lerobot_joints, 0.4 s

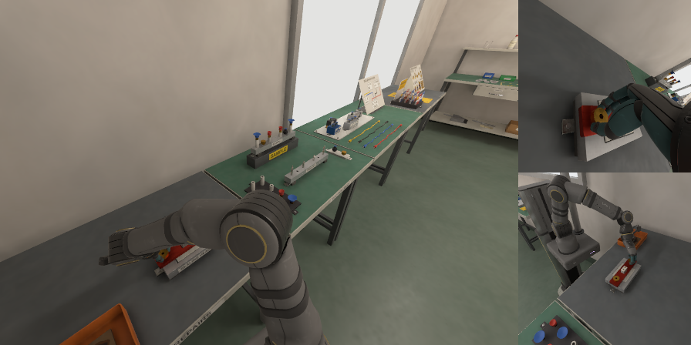R joints 9 22 48 109 -63 58 102, 478 159 65, 0 0 -100, 85 -52 0, 21, tips 13 22 104, 19 55 106, 4 55 105. Torso joints 496. Base. Camera 14 112 626, 69 -44 -58, -54 -84 0
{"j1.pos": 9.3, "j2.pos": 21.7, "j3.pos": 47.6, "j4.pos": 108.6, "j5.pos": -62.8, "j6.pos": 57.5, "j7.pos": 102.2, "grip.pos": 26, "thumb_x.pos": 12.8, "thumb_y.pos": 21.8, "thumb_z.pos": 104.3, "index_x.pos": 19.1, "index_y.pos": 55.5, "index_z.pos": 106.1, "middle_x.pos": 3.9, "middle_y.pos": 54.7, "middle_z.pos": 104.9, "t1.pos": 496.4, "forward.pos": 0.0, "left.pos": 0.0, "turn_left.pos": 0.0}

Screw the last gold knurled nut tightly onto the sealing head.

{"j1.pos": -3.0, "j2.pos": 32.8, "j3.pos": 40.9, "j4.pos": 92.4, "j5.pos": -57.1, "j6.pos": 81.7, "j7.pos": 124.1, "grip.pos": 7, "thumb_x.pos": 16.3, "thumb_y.pos": 43.8, "thumb_z.pos": 96.9, "index_x.pos": 17.0, "index_y.pos": 37.0, "index_z.pos": 99.7, "middle_x.pos": 3.6, "middle_y.pos": 49.8, "middle_z.pos": 102.4, "t1.pos": 496.5, "forward.pos": 0.0, "left.pos": 0.0, "turn_left.pos": 0.0}
